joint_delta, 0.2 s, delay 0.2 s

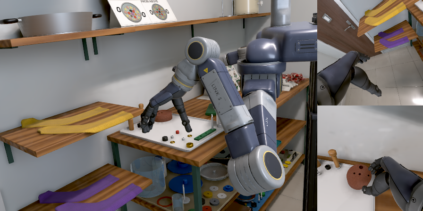R joints 67 87 -101 60 93 -35 35, 625 -504 127, 24 31 -92, 82 -57 2, 50, tips 15 12 124, 21 80 126, 4 73 125, -12 73 121, -28 105 102. L joints -92 -66 144 127 82 -113 20, 322 350 282, 0 0 -100, -100 0 0, 96, tips 15 12 123, 21 -106 124, 4 -106 125, -13 -107 122, -28 -104 102. Torso joints 558. Base. Camera 42 1071 567, 37 -89 -27, -93 -36 -9

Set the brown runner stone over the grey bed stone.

R500500500500500500500492t500500500i500491500m500492500r500492500l500501500 B500500500
